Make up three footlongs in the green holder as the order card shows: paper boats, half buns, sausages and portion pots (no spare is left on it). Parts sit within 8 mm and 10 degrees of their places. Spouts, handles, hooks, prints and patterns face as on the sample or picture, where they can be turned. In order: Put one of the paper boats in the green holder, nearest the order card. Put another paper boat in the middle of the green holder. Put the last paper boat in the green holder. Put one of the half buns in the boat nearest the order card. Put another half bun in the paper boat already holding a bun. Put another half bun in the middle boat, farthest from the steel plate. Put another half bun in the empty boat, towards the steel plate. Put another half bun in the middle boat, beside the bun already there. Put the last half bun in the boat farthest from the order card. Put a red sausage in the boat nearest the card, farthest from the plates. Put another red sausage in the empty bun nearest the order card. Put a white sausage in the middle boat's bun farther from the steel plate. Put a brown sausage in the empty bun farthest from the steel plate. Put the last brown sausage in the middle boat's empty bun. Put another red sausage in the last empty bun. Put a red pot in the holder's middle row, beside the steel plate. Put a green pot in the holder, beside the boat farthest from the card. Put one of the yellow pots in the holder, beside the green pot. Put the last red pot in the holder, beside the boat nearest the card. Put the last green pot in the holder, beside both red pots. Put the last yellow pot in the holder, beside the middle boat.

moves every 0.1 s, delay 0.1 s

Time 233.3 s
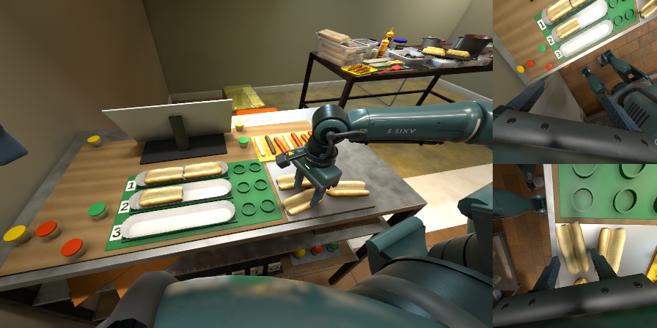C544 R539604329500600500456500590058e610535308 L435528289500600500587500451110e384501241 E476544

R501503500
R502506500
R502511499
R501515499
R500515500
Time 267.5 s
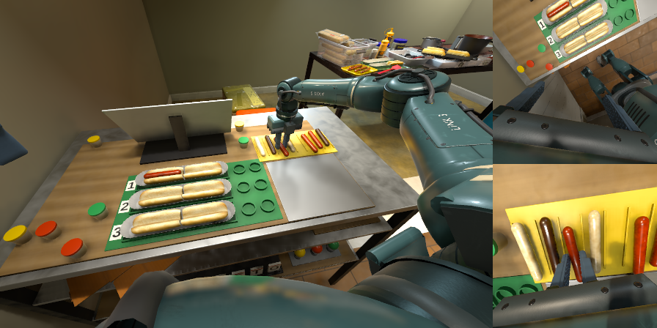C544 R531613391500600500595500530019e574538332 L435527289500600500587500451110e384501241 E476544

hold
hold
R500495500
R500487500
R500473500
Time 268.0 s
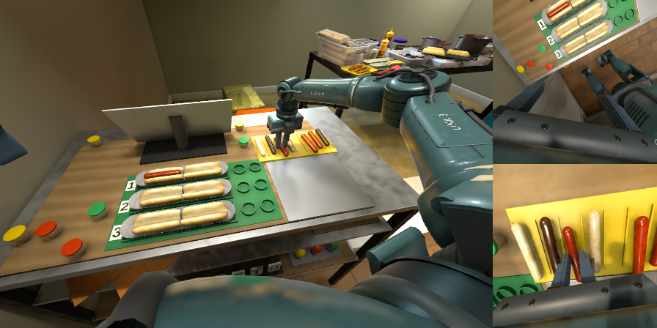C544 R531610391500600500595500530017e574536332 L435527289500600500587500451110e384501241 E476544

R500462500
R499456500
R499455500
R498454499499499500500
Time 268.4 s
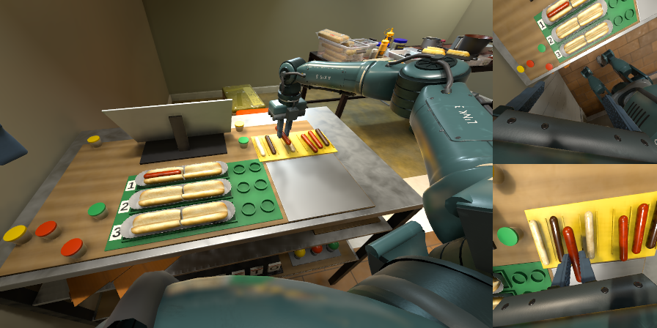C544 R531595391500600501595500530017e576529331 L435527289500600500587500451110e384501241 E476544

R495454497499496500500
R483454492500489500500
R470454485500482500500e487477500
R457454479500474500500
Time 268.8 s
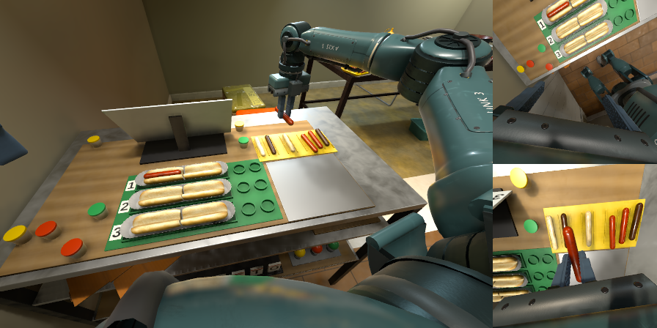C544 R526575389500600500591500541017e573521330 L435527289500600500587500451110e384500241 E476544

R448456475500468500500
R445466473499466500500
R445480472499466500500
R445501473500466500500
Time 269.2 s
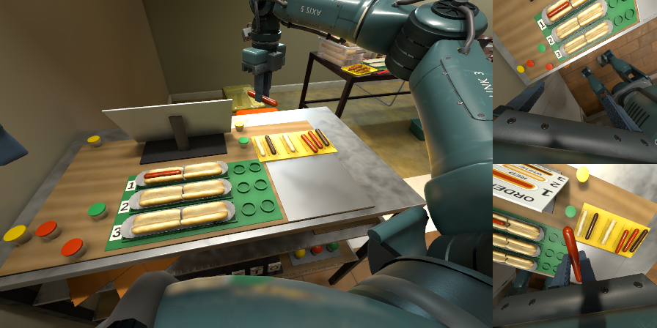C544 R504558378500600500563500578017e561514331 L435528289500600500587500451110e384501241 E476544

R444520473500465500500
R444536473500465500500
R445546473500466500500e464517504
R450554475500469501500e465521503
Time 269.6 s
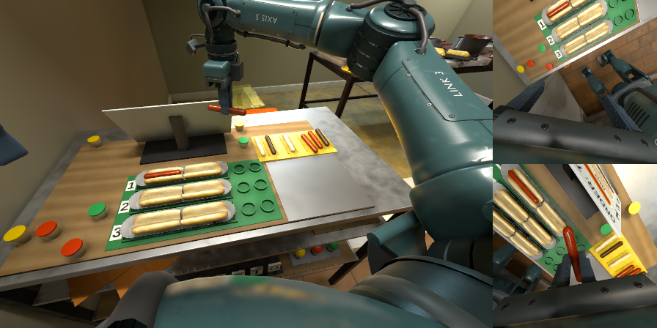C544 R479568365501600500515500599017e546519333 L435528289500600500587500451110e384501241 E476544

R458557479500474501500
R473554487500483500500
R486547494500492500500
R495536498500497501500
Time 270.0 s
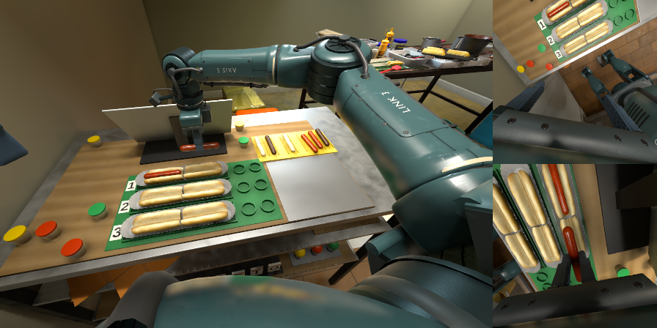C544 R464594357501600500481500598017e535530334 L435528289500600500587500451110e384501241 E476544

R499526499
R501515500
R501507501
hold
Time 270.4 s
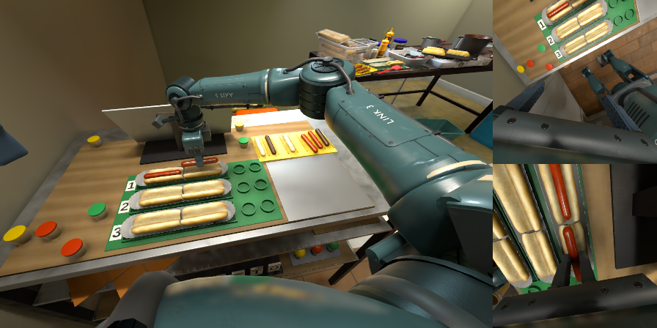C544 R463601357500600500480500598017e534534334 L435528289500600500587500451110e384501241 E476544

hold
hold
R500501500500501500500
R500502500500502500500
R500505501500502500500
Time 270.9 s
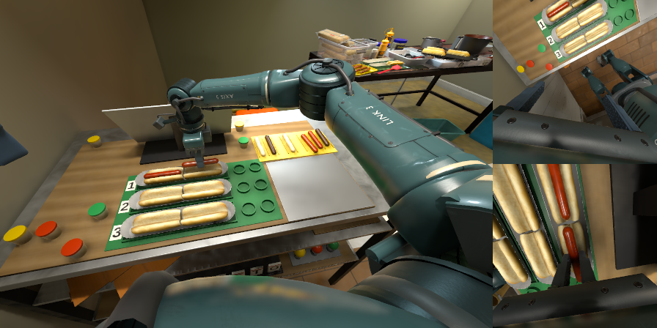C544 R463602357500600500481500598017e534534334 L435528289500600500587500451110e384501241 E476544

R500506501
R500506500
R500505500
R500504500
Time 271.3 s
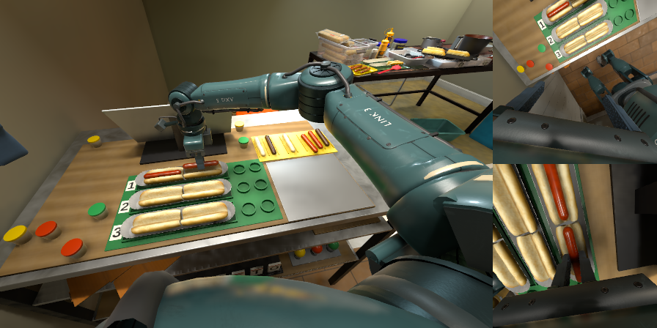C544 R463605357500600500482500598017e534536334 L435528289500600500587500451110e384501241 E476544

R500502500500500500506
hold
hold
hold
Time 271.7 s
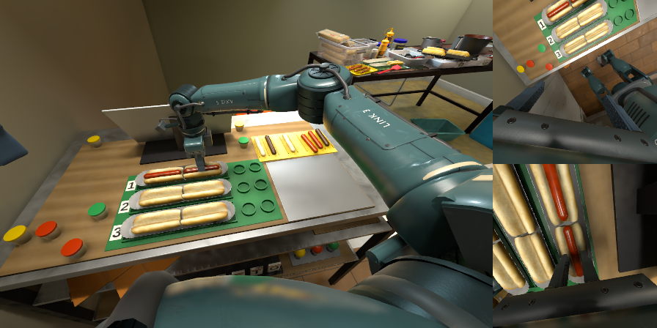C544 R463605357500600500482500598023e534536334 L435528289500600500587500451110e384501241 E476544

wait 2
R500495500
R500487500
R500473500
R500462500
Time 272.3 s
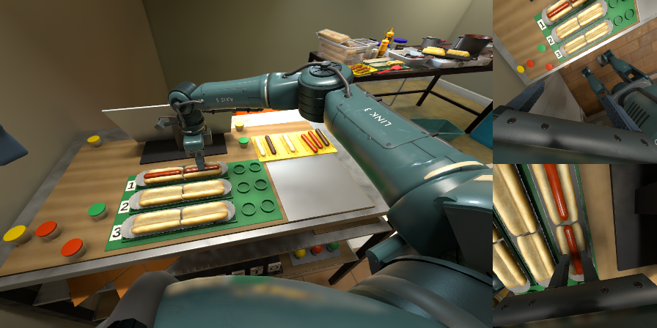C544 R463601357500600500482500598023e535533334 L435528289500600500587500451110e384501241 E476544

R500456500
R502454501500502500500
R509454507500509500500
R519454514500517500500
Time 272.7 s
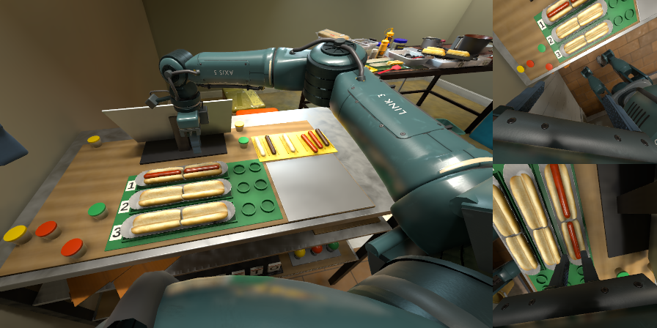C544 R465580358500600500488500599023e537524333 L435528289500600500587500451110e384501241 E476544

R531455523499528500500
R541456530499537500500
R546462534500542500500
R547472535500543499500e520485496
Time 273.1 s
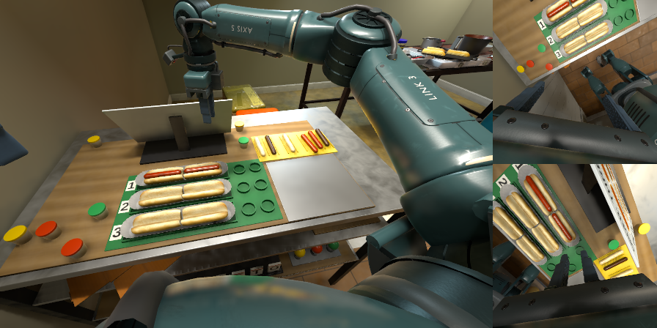C544 R481561371499600500538500592023e546516333 L435528289500600500587500451110e384501241 E476544

R547488535500544499500
R547504535500543499500
R545521534500541499500
R541533531500537499500
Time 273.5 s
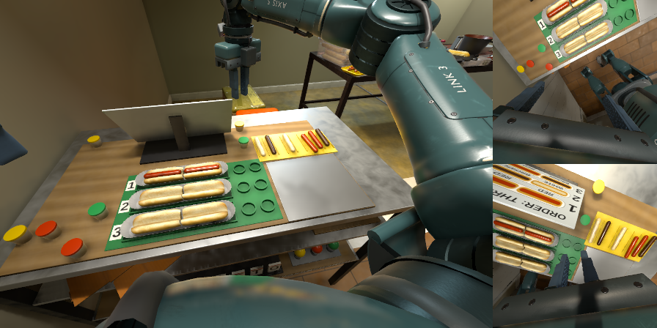C544 R499560384500600500582500557023e554516333 L435527289500600500587500451110e384501241 E476544

R530543522501527500500
R518551513501517500500
R508557506500508499500
R502558502
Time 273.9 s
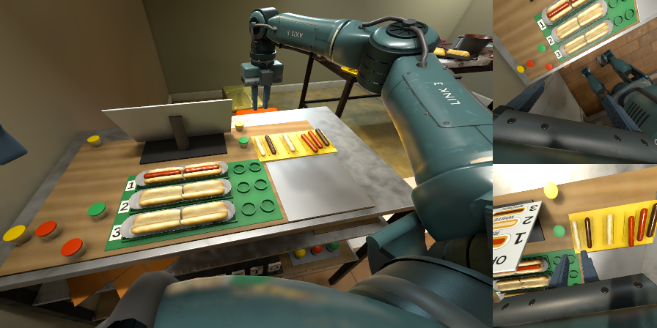C544 R510583393500600499597500524023e558526335 L435527289500600500587500451110e384501241 E476544

R500553500
R501546500
R500535500
R500524500
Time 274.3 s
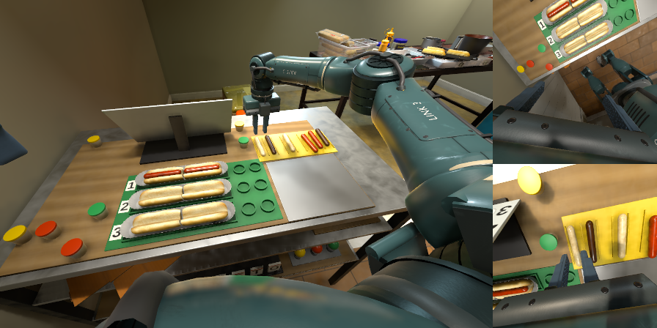C544 R511601393501600499597500524023e558535335 L435527289500600500587500451110e384501241 E476544

R500513500
R500506500
R499502500
hold
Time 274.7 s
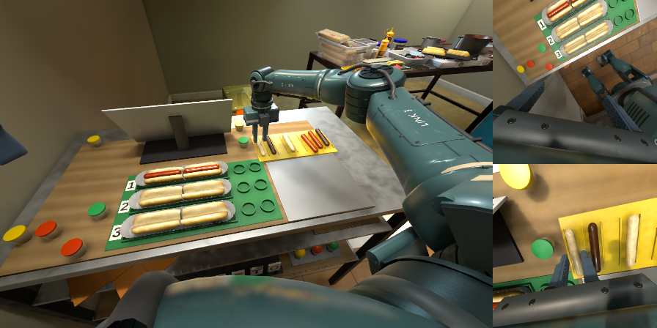C544 R511607393500600500597500524023e557537336 L435527289500600500587500451110e384501241 E476544

R500500500
hold
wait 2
R500500499501501500500
R500500498501502500500
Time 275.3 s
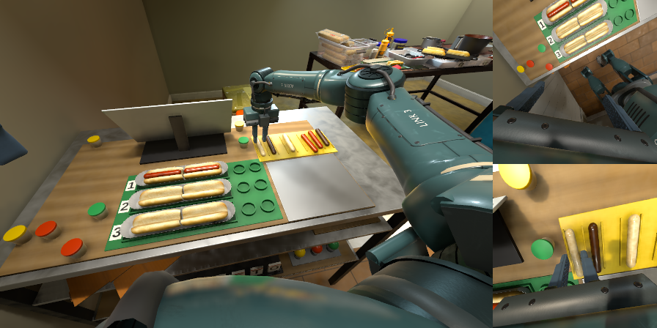C544 R511607393500600500597500523023e558537335 L435527289500600500587500451110e384501241 E476544

R500501496500502500500
R500503496500502500500
R500506497
R501508498500501500500
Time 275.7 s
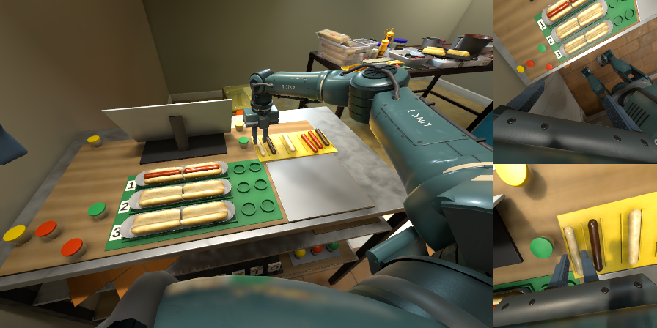C544 R510608391500600501598500521023e559537335 L435527289500600500587500451110e384501241 E476544

R500509499
R500510500
R500509500
R500507500500500500497
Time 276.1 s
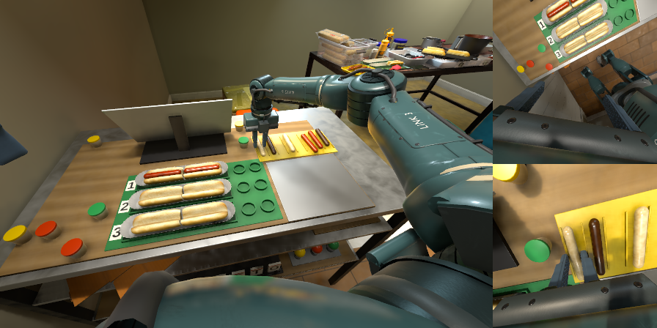C544 R511612391500600500598500520023e559539335 L435527289500600500587500451110e384501241 E476544

hold
R500500500
R501500500500500500497
hold
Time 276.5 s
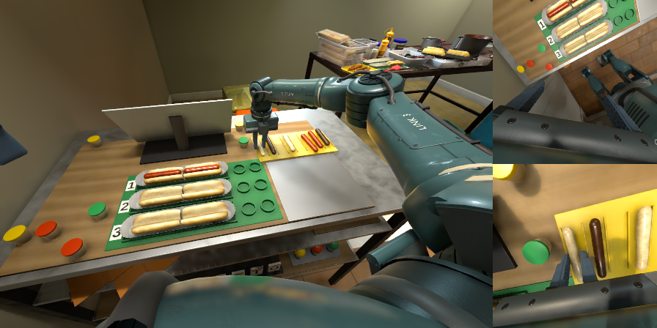C544 R511613391500600500598500520018e559539335 L435527289500600500587500451110e384501241 E476544

R500500500500500500497
R500500500
hold
hold
R500495500
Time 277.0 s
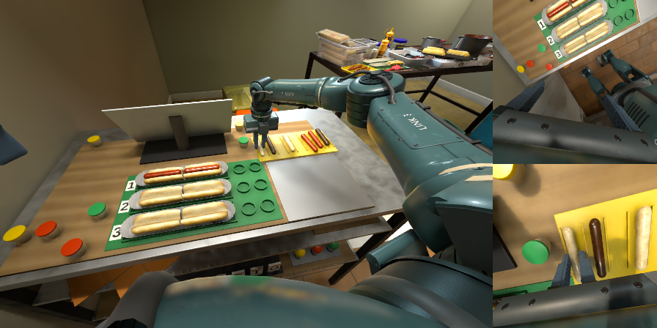C544 R511613391500600500598500520017e559539335 L435527289500600500587500451110e384501241 E476544

R500487500
R500474500e502484500
R499462500
R499455500
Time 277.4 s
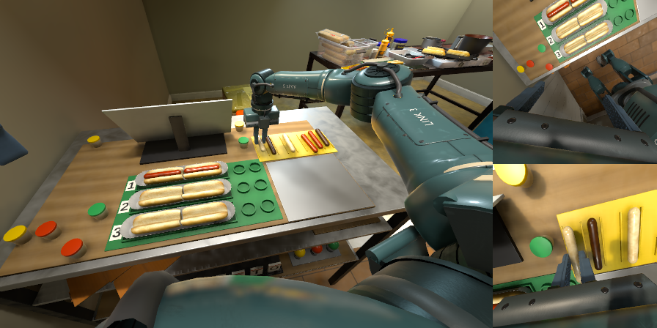C544 R511602391500600501598500520017e560534335 L435528289500600500587500451110e384501241 E476544

R500454500
R500454500
R500454499499500500500
R498454498499499500500
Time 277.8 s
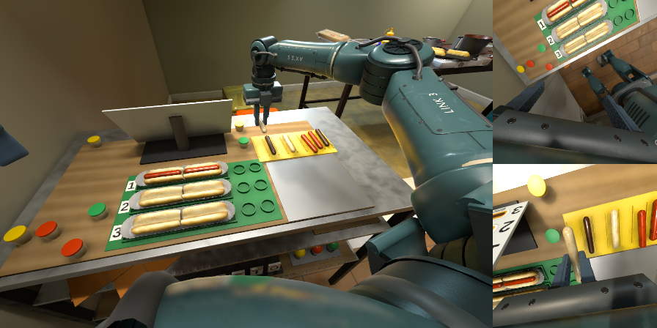C544 R511582391500600500598500520017e561525334 L435528289500600500587500451110e384501241 E476544

R495454496500497500500
R485455488500491500500
R474456479500484500500
R462464470500477500500
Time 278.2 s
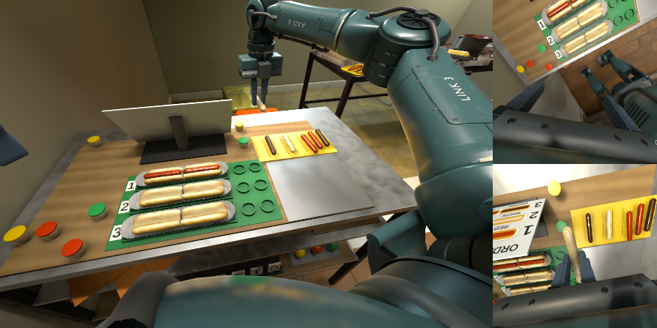C544 R504563386500600500594500533017e558516332 L435528289500600500587500451110e384501241 E476544

R455473464500472500500
R452486461499470500500e478488497
R450495461499470500500
R450502461500470500500
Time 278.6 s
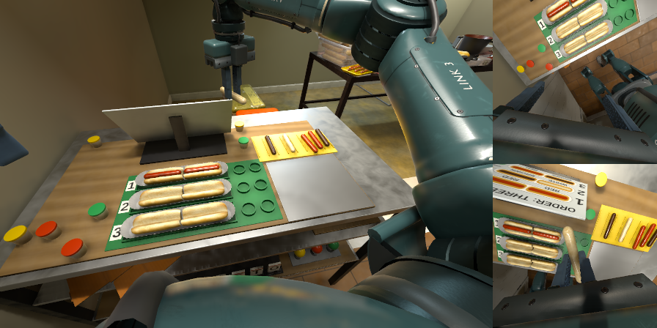C544 R481555367500600500567500574017e548511331 L435528289500600500587500451110e384501241 E476544

R451506461500470501500
R451515461500470501500
R451525461500470500500
R451537461500470500500
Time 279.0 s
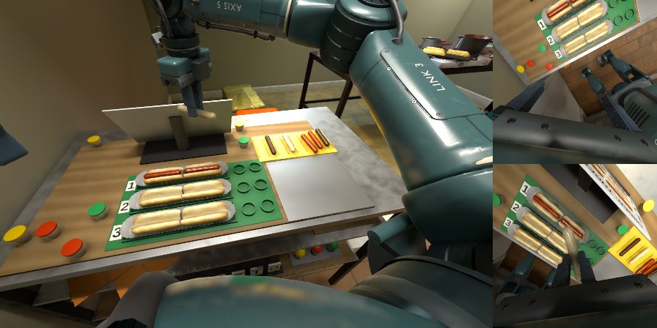C544 R463561352500600500533499594017e535513330 L435528289500600500587500451110e384501241 E476544

R452546462499470500500
R454553464500472500500
R458556467500475500500
R469554475500481501500
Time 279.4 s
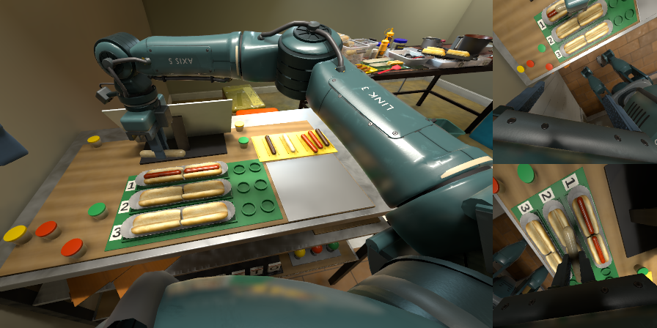C544 R443583336501600500491500600017e518525328 L435528289500600500587500451110e384501241 E476544

R481548485500488501500
R492537494
R498525499
R501514501
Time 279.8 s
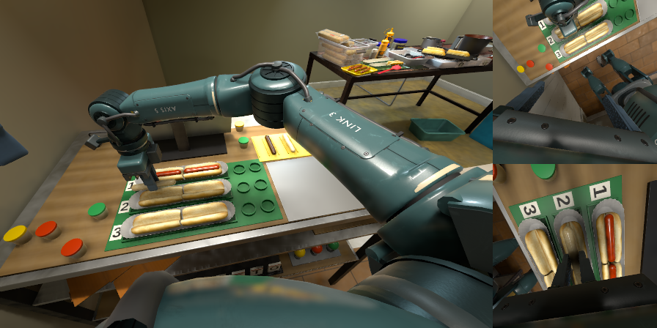C544 R438600331500600500480500598017e512534326 L435528289500600500587500451110e384501241 E476544

R500507501500500500500
hold
R500500500
hold
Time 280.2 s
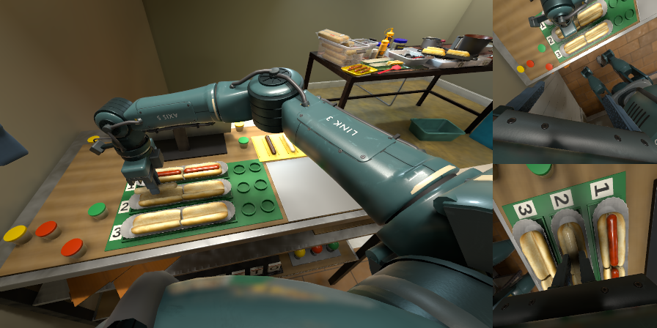C544 R438602331500600500480500598017e512535326 L435528289500600500587500451110e384501241 E476544

hold
R501501500
R501502499e501497500
R501505499
R500506499
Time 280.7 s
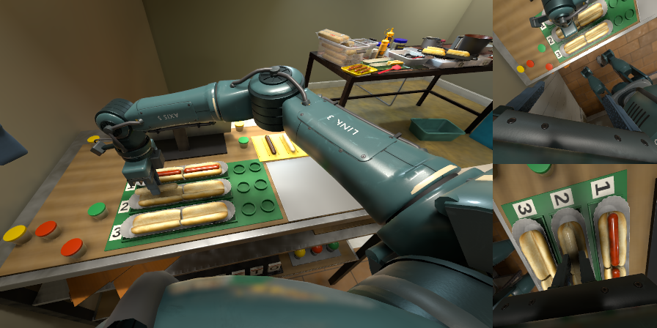C544 R438602331500600500480500598017e512534326 L435527289500600500587500451110e384500241 E476544

R500506499
R500505500
R500503500
R500502500500500500506
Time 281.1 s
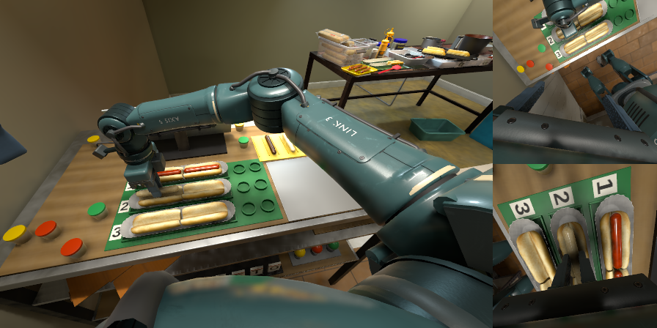C544 R438605331500600500480500598017e512535326 L435527289500600500587500451110e384500241 E476544

hold
hold
hold
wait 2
R502494501500501500500
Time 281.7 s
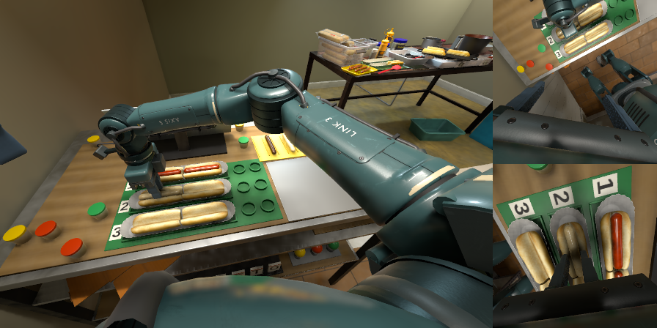C544 R438605331500600500480500598023e512535326 L435527289500600500587500451110e384500241 E476544

R505487504500503500500
R515474512500509500500
R528462520500515500500
R540456529500521500500
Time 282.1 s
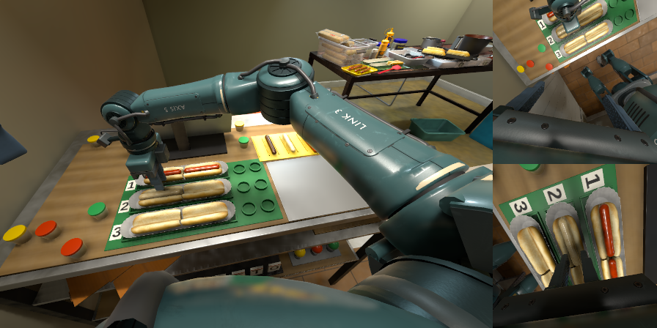C544 R445594336500600500493500600023e520529329 L435527289500600500587500451110e384500241 E476544

R548456535500525500500
R552463538500528500500
R553473538499528500500
R552486539499528500500
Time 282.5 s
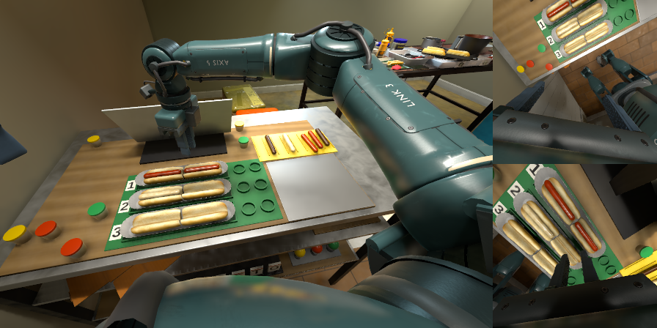C544 R466578352499600500533500595023e540521333 L435527289500600500587500451110e384500241 E476544

R552496539500528499500
R552500538500528499500e535498500
R552500538500528500500
R553501539500529500500
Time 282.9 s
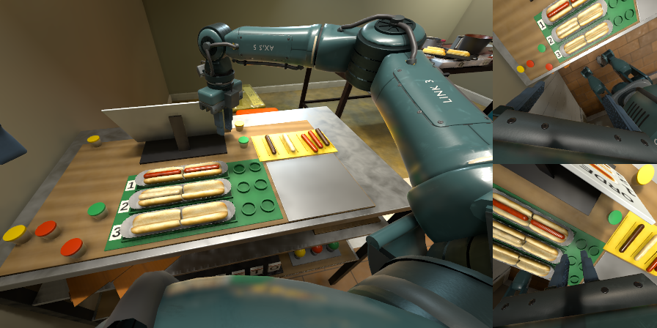C544 R489577369499600500569501572023e556520334 L435527289500600500587500451110e384500241 E476544

R553502539500528499500
R552506538500528499500
R550513537500527499500
R543525532501523500500
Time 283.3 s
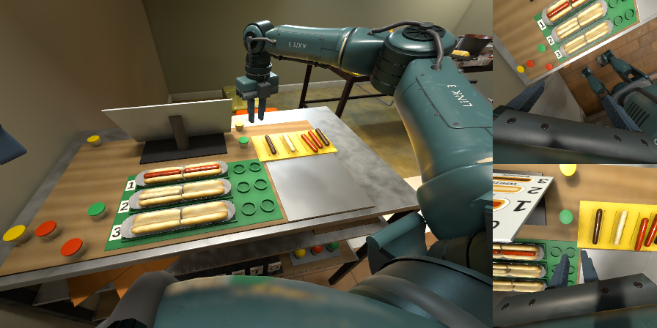C544 R514581388500600499594500533023e565524333 L435527289500600500587500451110e384500241 E476544

R533535525501518500500
R520542515500511499500
R508544507
R502539502501501500500
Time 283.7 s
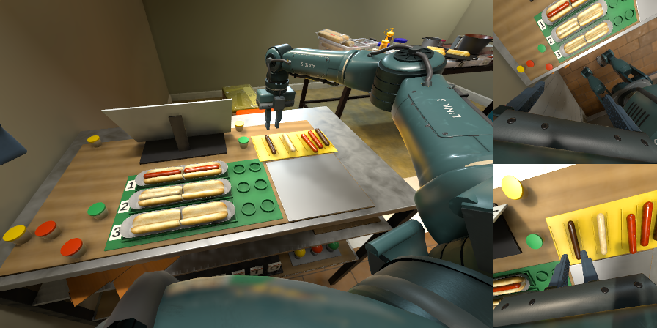C544 R521597394500600499598500520023e566532334 L435527289500600500587500451110e384500241 E476544

R500531500
R500519500
R499509500e497501501
hold
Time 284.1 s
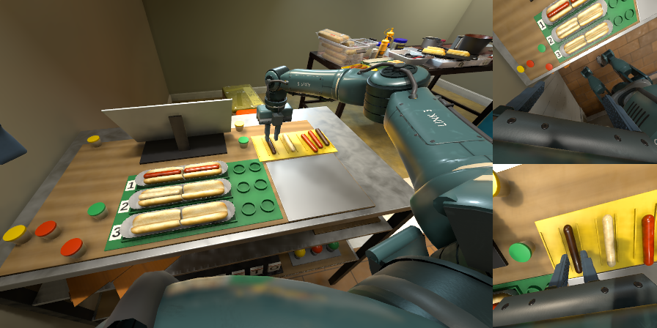C544 R521607394500600500598500520023e566536334 L435528289500600500587500451110e384501241 E476544

R500500500
hold
hold
R500502499
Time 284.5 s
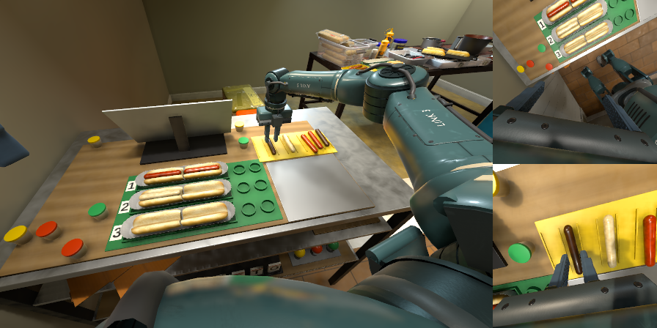C544 R521607394500600500598500520023e566536334 L435528289500600500587500451110e384501241 E476544

R499505499500499500500
R500509500
R500512500
R500511500
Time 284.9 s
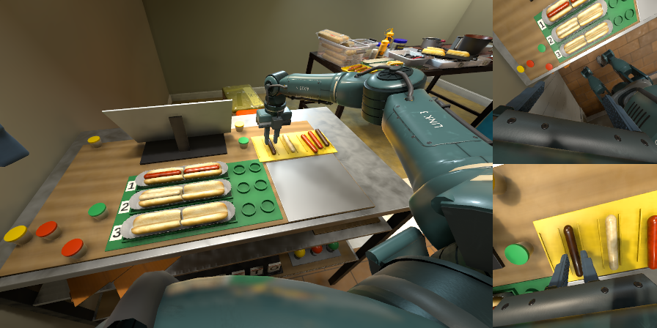C544 R521611394500600500598500520023e565538334 L435528289500600500587500451110e384501241 E476544

R500508500500500500497
R500504500500500500496
hold
R500500500500500500497
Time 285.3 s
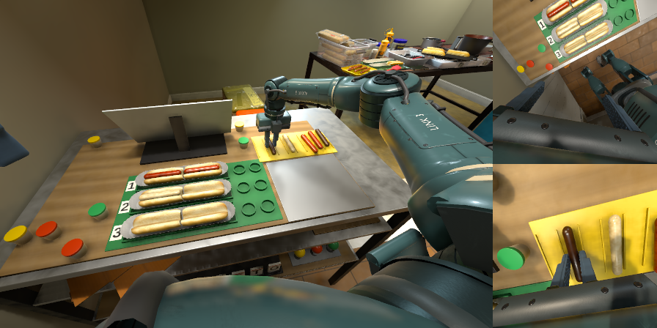C544 R521613394500600500598500520019e565539334 L435528289500600500587500451110e384501241 E476544

hold
hold
R500494500
R499486499500499500500
